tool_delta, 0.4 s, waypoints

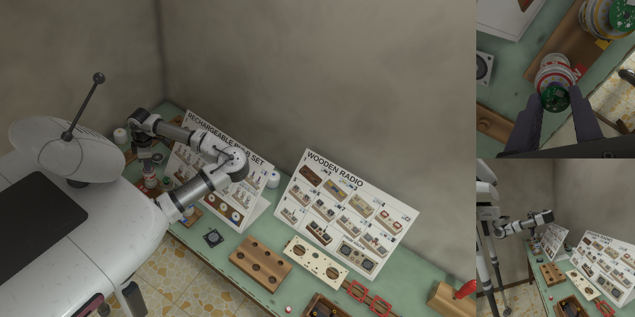R -269 1062 905, 0 100 0, 20 0 -98, 29. Base. Camera 1199, 5 74 67, 100 -7 0

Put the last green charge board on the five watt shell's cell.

R500500506500500500472 B500500500
